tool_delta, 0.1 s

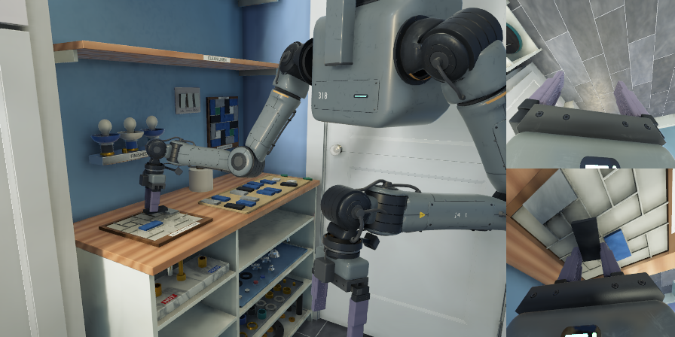R -363 404 1242, -12 99 -9, 61 0 -79, 36. L 151 410 602, -6 99 -8, 44 -5 -90, 94. Base. Camera 465, 0 21 98, 100 0 0

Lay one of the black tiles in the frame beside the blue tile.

R454519508497500483464 L500500500 B500500500
